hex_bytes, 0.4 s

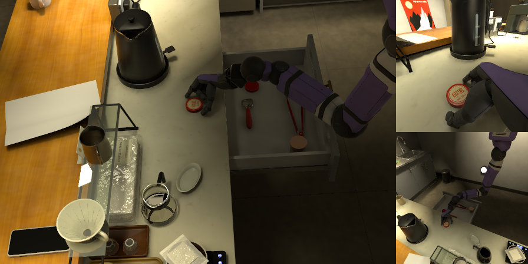R -107 1256 1139, -52 77 -37, -58 -1 81, 49, tips 17 1 122, 15 93 122, 6 36 86, -9 31 78, -18 32 70. Base. Camera 1403, -6 78 63, 100 8 0

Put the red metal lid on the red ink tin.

800800800800800800AF47FD88E80380074B81C800800800800800800800800800800800800
